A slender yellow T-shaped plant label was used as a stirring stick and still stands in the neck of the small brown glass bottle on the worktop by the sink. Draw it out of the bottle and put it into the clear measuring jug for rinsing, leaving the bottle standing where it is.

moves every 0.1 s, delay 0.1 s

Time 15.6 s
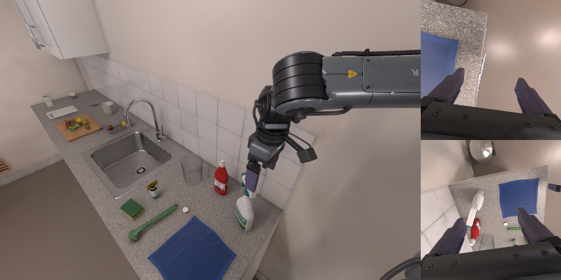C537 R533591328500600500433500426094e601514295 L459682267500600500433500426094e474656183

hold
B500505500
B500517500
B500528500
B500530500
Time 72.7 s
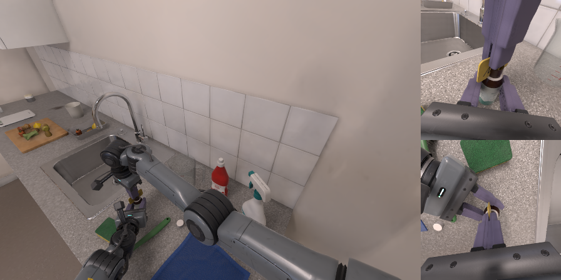C537 R428650359500600500417500556001e501600309 L428664363486534593599500515034e434601233

hold
hold
hold
hold
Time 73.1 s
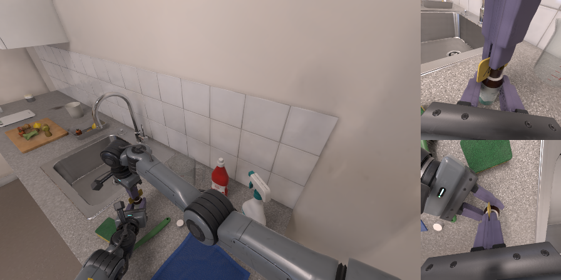C537 R428650359500600500417500556001e501600309 L428664363486534593599500515034e434601233

hold
hold
hold
hold
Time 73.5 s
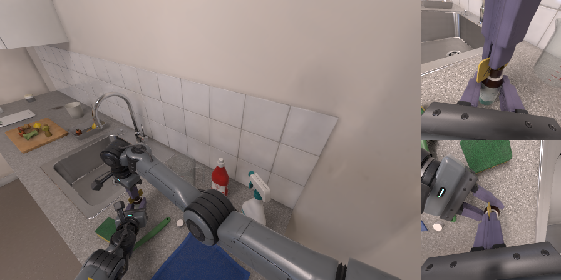C537 R428650359500600500417500556001e501600309 L428664363486534593599500515034e434601233

hold
hold
hold
hold
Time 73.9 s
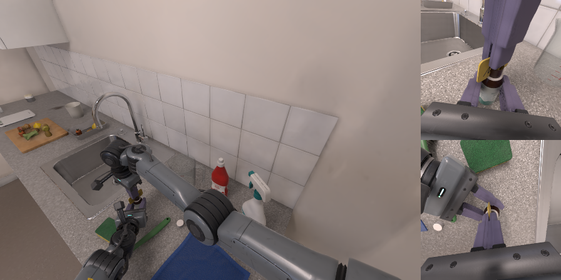C537 R428650359500600500417500556001e501600309 L428664363486534593599500515034e434601233

hold
hold
hold
hold
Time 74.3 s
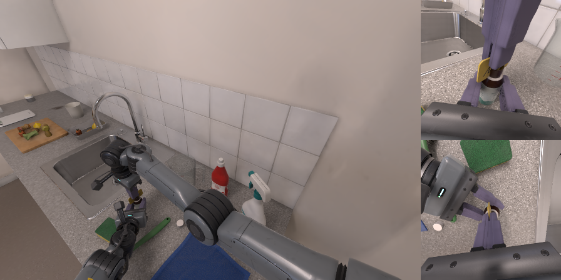C537 R428650359500600500417500556001e501600309 L428664363486534593599500515034e434601233

hold
hold
hold
hold
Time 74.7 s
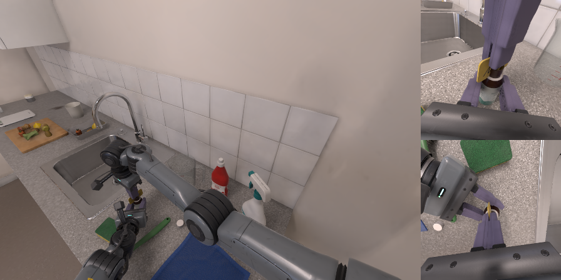C537 R428650359500600500417500556001e501600309 L428664363486534593599500515034e434601233

hold
hold
hold
hold
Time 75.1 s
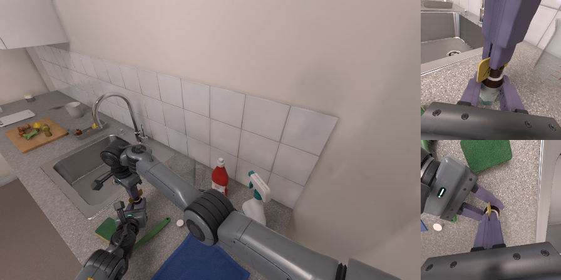C537 R428650359500600500417500556001e501600309 L428664363486534593599500515034e434601233

hold
hold
hold
hold
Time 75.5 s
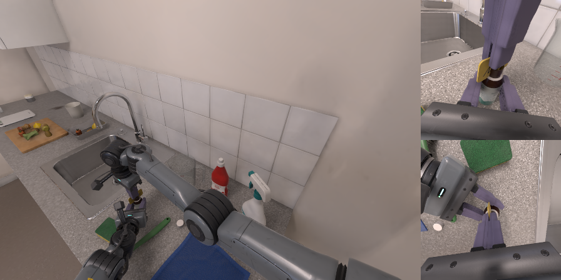C537 R428650359500600500417500556001e501600309 L428664363486534593599500515034e434601233

hold
hold
hold
hold
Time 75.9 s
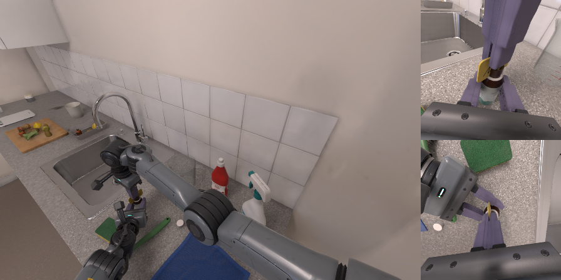C537 R428650359500600500417500556001e501600309 L428664363486534593599500515034e434601233

hold
hold
hold
hold
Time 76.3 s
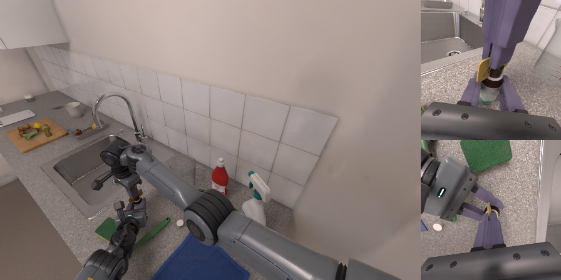C537 R428650359500600500417500556001e501600309 L428664363486534593599500515034e434601233

hold
hold
hold
hold
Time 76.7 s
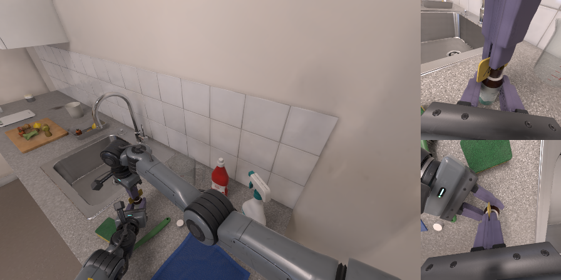C537 R428650359500600500417500556001e501600309 L428664363486534593599500515034e434601233

hold
hold
hold
hold
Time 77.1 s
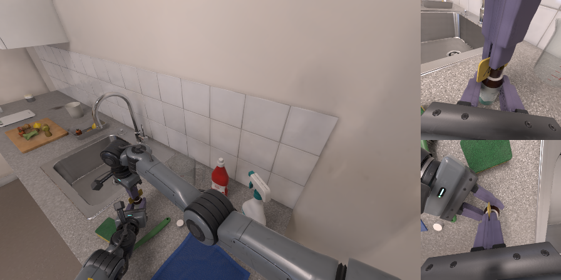C537 R428650359500600500417500556001e501600309 L428664363486534593599500515034e434601233

hold
hold
hold
hold
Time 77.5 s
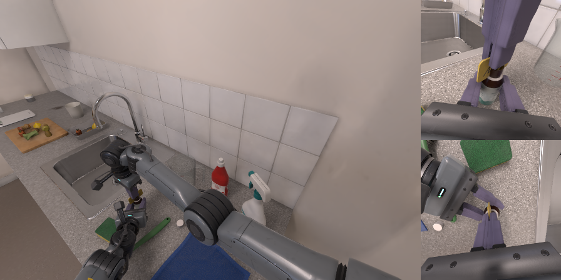C537 R428650359500600500417500556001e501600309 L428664363486534593599500515034e434601233

hold
hold
hold
hold
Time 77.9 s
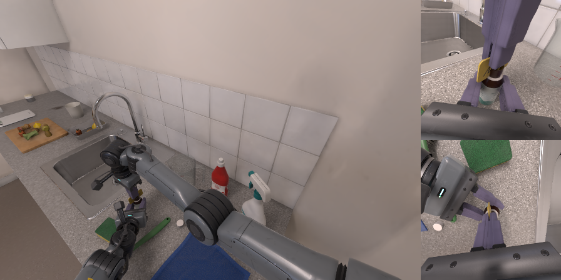C537 R428650359500600500417500556001e501600309 L428664363486534593599500515034e434601233

hold
hold
hold
hold
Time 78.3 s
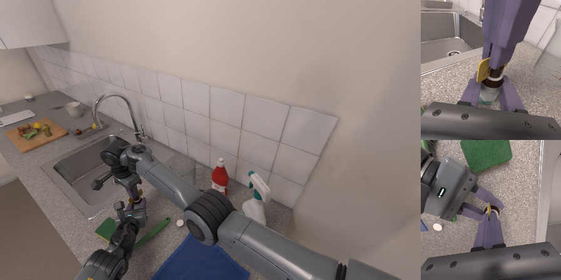C537 R428650359500600500417500556001e501600309 L428664363486534593599500515034e434601233

hold
hold
hold
hold
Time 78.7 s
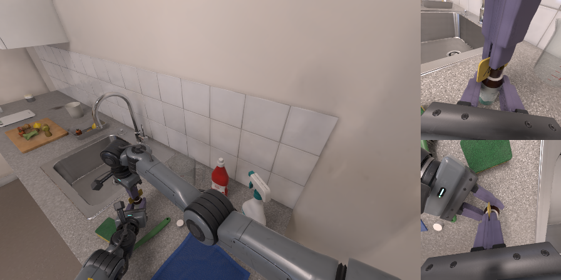C537 R428650359500600500417500556001e501600309 L428664363486534593599500515034e434601233

hold
hold
hold
hold
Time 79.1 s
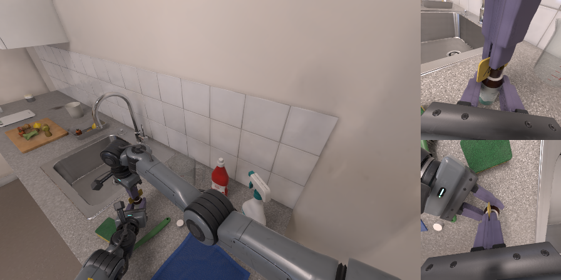C537 R428650359500600500417500556001e501600309 L428664363486534593599500515034e434601233

hold
hold
hold
hold
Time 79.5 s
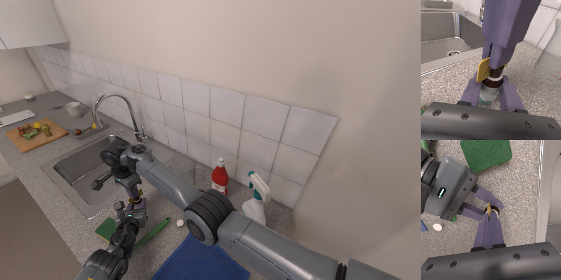C537 R428650359500600500417500556001e501600309 L428664363486534593599500515034e434601233

hold
hold
hold
hold
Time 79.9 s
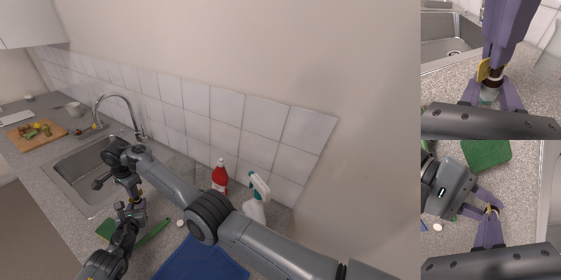C537 R428650359500600500417500556001e501600309 L428664363486534593599500515034e434601233

hold
hold
hold
hold
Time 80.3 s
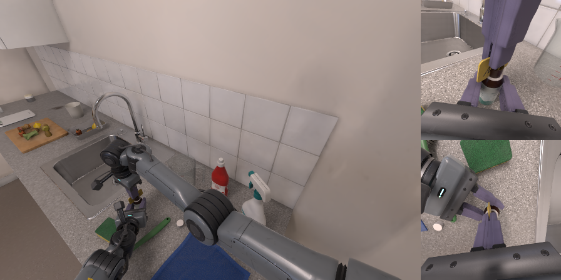C537 R428650359500600500417500556001e501600309 L428664363486534593599500515034e434601233

hold
hold
hold
hold
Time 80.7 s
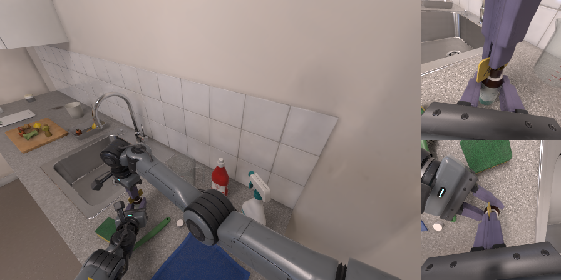C537 R428650359500600500417500556001e501600309 L428664363486534593599500515034e434601233

hold
hold
hold
hold
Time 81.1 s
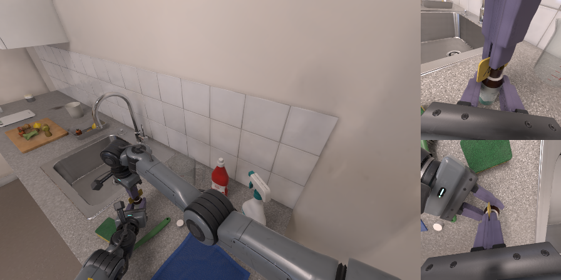C537 R428650359500600500417500556001e501600309 L428664363486534593599500515034e434601233

hold
hold
hold
hold
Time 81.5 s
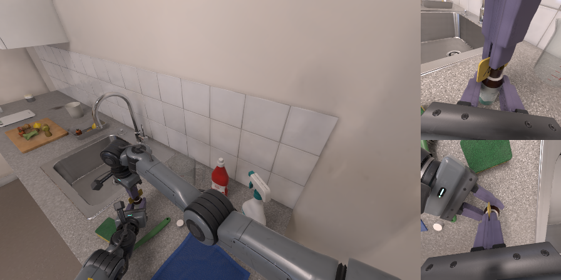C537 R428650359500600500417500556001e501600309 L428664363486534593599500515034e434601233

hold
hold
hold
hold
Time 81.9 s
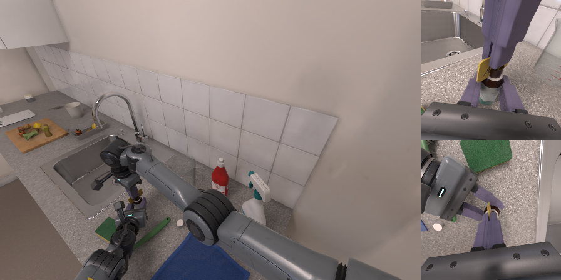C537 R428650359500600500417500556001e501600309 L428664363486534593599500515034e434601233

hold
hold
hold
hold
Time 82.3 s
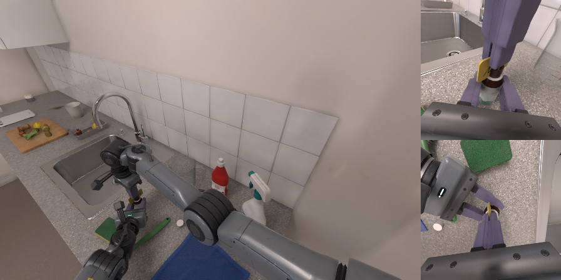C537 R428650359500600500417500556001e501600309 L428664363486534593599500515034e434601233

hold
hold
hold
hold
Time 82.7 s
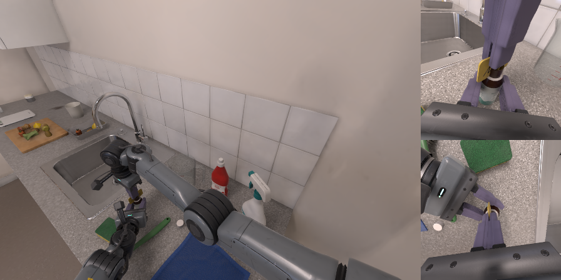C537 R428650359500600500417500556001e501600309 L428664363486534593599500515034e434601233

hold
hold
hold
hold
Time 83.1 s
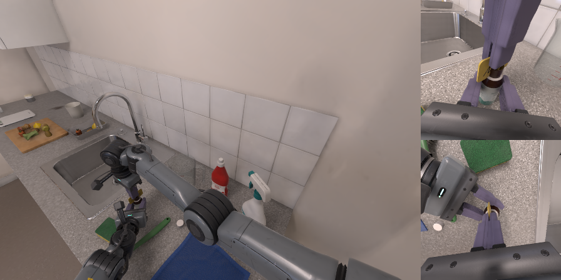C537 R428650359500600500417500556001e501600309 L428664363486534593599500515034e434601233

hold
hold
hold
hold
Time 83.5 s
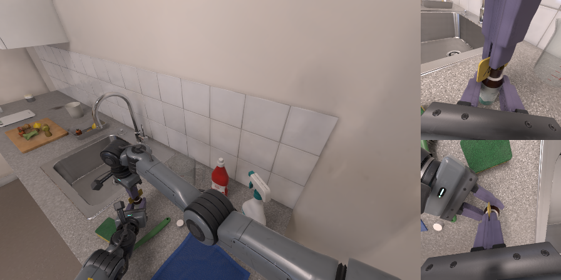C537 R428650359500600500417500556001e501600309 L428664363486534593599500515034e434601233

hold
hold
hold
hold
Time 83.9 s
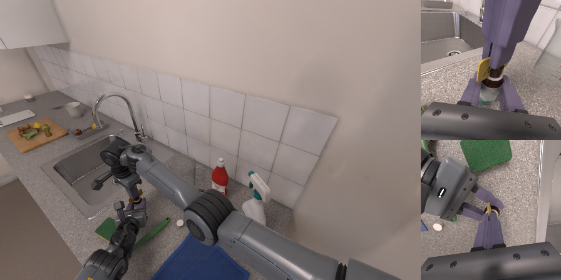C537 R428650359500600500417500556001e501600309 L428664363486534593599500515034e434601233

hold
hold
hold
hold
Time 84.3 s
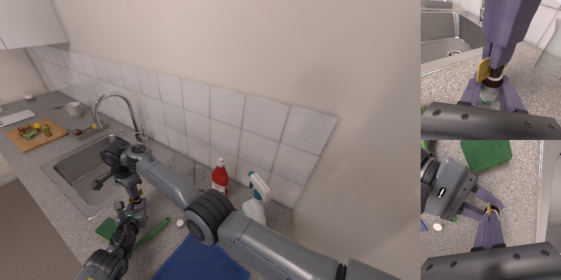C537 R428650359500600500417500556001e501600309 L428664363486534593599500515034e434601233

hold
hold
hold
hold
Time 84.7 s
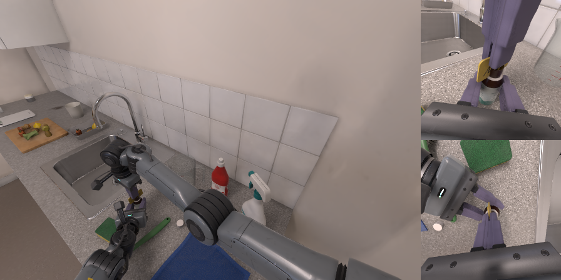C537 R428650359500600500417500556001e501600309 L428664363486534593599500515034e434601233

hold
R500486500
hold
hold
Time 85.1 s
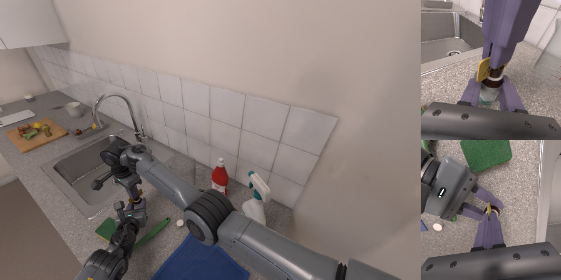C537 R428650359500600500417500556001e501600309 L428664363486534593599500515034e434601233

hold
hold
hold
hold
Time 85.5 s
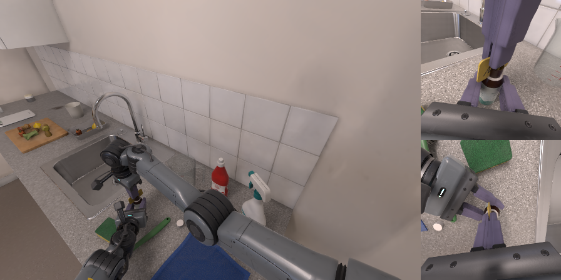C537 R428650359500600500417500556001e501600309 L428664363486534593599500515034e434601233

hold
hold
hold
hold
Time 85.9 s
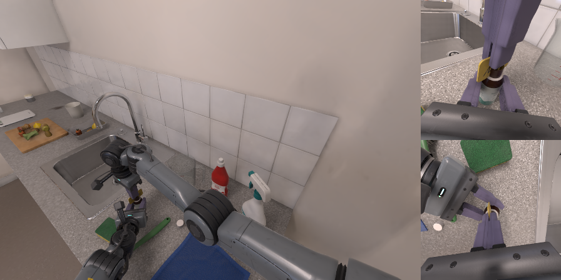C537 R428650359500600500417500556001e501600309 L428664363486534593599500515034e434601233

hold
hold
hold
hold
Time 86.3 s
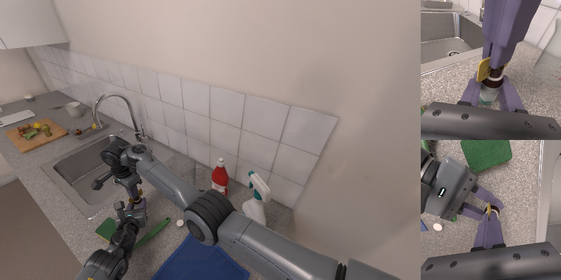C537 R428650359500600500417500556001e501600309 L428664363486534593599500515034e434601233

hold
hold
hold
hold
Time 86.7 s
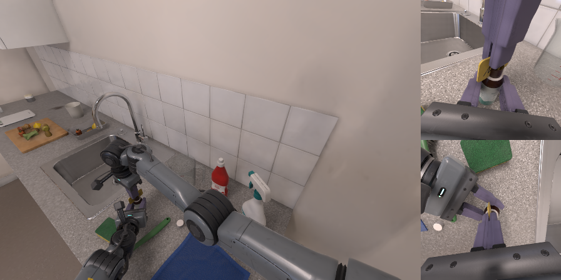C537 R428650359500600500417500556001e501600309 L428664363486534593599500515034e434601233

hold
hold
hold
hold
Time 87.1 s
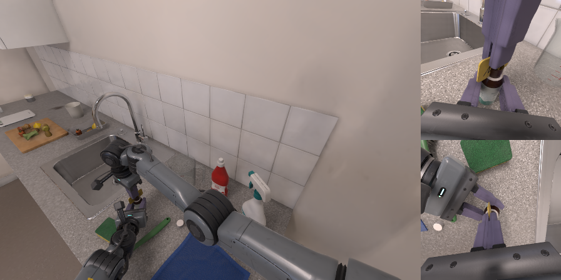C537 R428650359500600500417500556001e501600309 L428664363486534593599500515034e434601233

R499486500
hold
hold
hold
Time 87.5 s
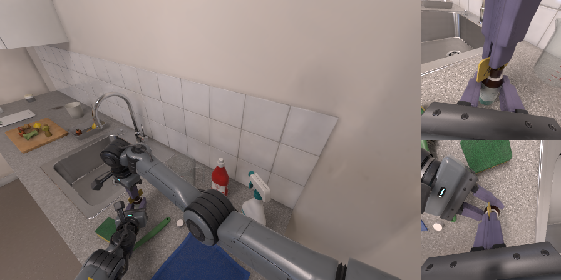C537 R428650359500600500417500556001e501600309 L428664363486534593599500515034e434601233

hold
hold
hold
hold
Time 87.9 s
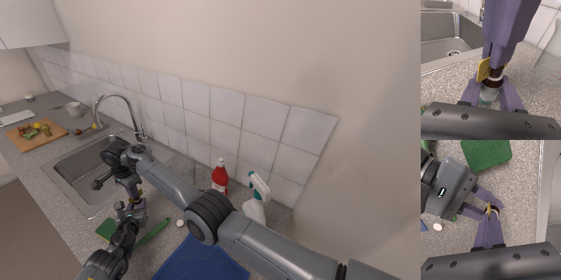C537 R428650359500600500417500556001e501600309 L428664363486534593599500515034e434601233

hold
hold
hold
hold
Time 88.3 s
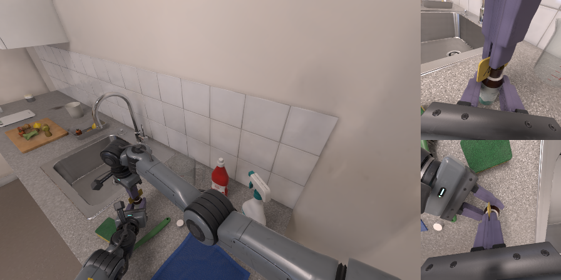C537 R428650359500600500417500556001e501600309 L428664363486534593599500515034e434601233

hold
hold
hold
hold
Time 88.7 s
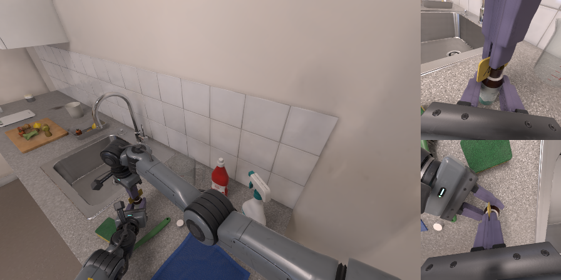C537 R428650359500600500417500556001e501600309 L428664363486534593599500515034e434601233

hold
hold
hold
hold
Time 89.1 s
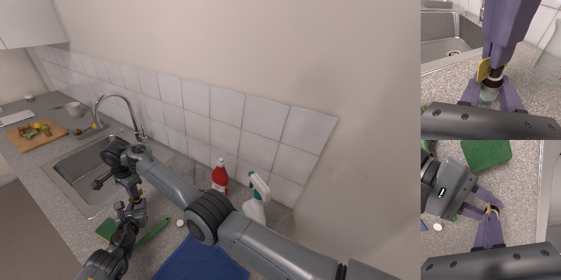C537 R428650359500600500417500556001e501600309 L428664363486534593599500515034e434601233

hold
hold
hold
hold
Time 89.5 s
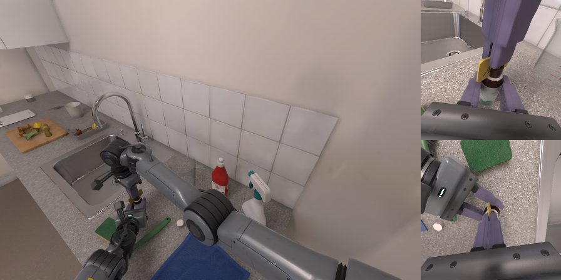C537 R428650359500600500417500556001e501600309 L428664363486534593599500515034e434601233

hold
hold
hold
hold
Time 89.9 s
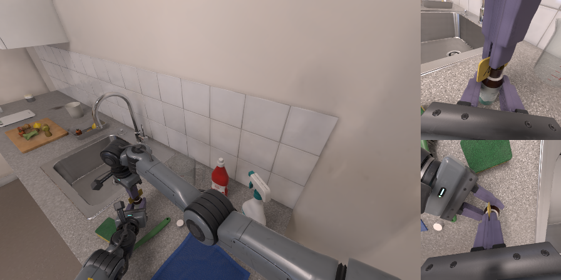C537 R428650359500600500417500556001e501600309 L428664363486534593599500515034e434601233

hold
hold
hold
hold
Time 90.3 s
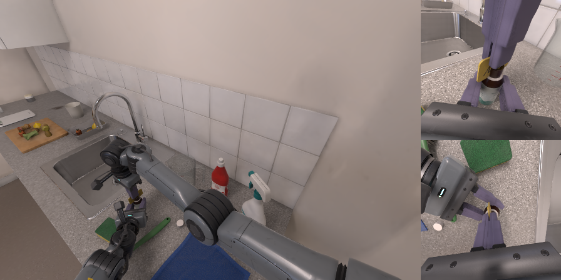C537 R428650359500600500417500556001e501600309 L428664363486534593599500515034e434601233

hold
hold
hold
hold
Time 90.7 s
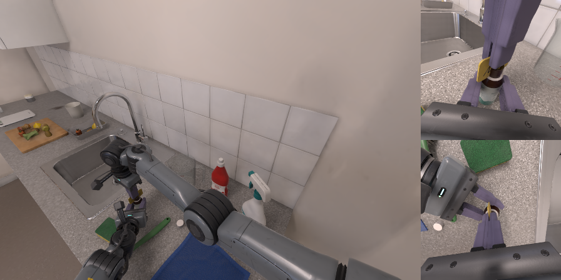C537 R428650359500600500417500556001e501600309 L428664363486534593599500515034e434601233

hold
hold
hold
hold
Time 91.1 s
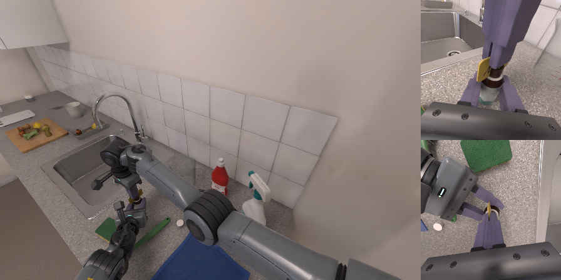C537 R428650359500600500417500556001e501600309 L428664363486534593599500515034e434601233

hold
hold
hold
hold
